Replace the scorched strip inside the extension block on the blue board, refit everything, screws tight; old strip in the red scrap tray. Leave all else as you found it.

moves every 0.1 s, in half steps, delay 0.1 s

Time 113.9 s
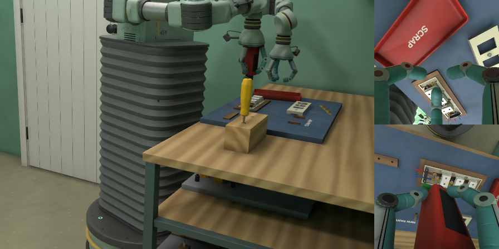C515 R560545641504600504564494577037t500477644i525512646m473511646e507498591 L597560679500600500591500458034t500525633i522487632m478488633e599484747

hold
hold
hold
R498502500
R498494500
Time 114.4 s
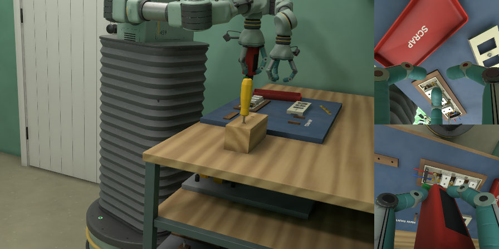C515 R560545641504600504564494577037t500477644i525512646m473511646e507498591 L597560679500600500591500458034t500525633i522487632m478488633e599484747

R498486500
R498476500
R496462500
R492456497500498500500 L494498501
R480458480500482500500i464483476m538481475 L483504494
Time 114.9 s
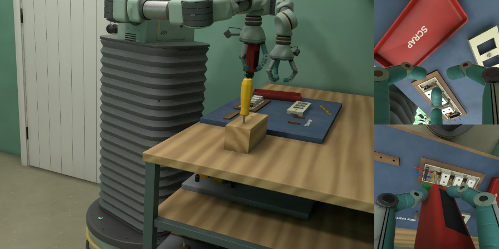C515 R560542641504600505563494577037t500477644i525512646m473511646e507495591 L597560679500600500591500458034t500525633i522487632m478488633e599484747

R468464459500464500500 L468512485
R451474435500444500500 L445522472
R439484418500432500500 L428532461500498500500e512514440
R432488411500424500500 L417538456e510518427
R432490411502422500500 L419536458e508520425
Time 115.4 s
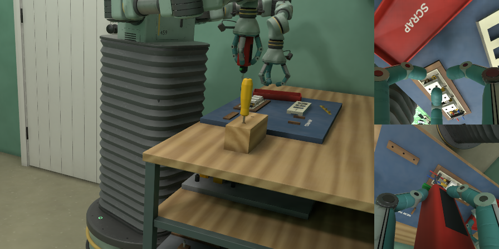C515 R551536628502600505532494595037t500477644i524512646m473511646e498489583 L587565674501600500591500459034t500525633i522487632m478488633e601486741

R431490413500420502500 L434530469
R433488413500420500500 L454518479
R433488413500420500500 L475510491
R433490413500422500500
R432490411498422500500 L496498498
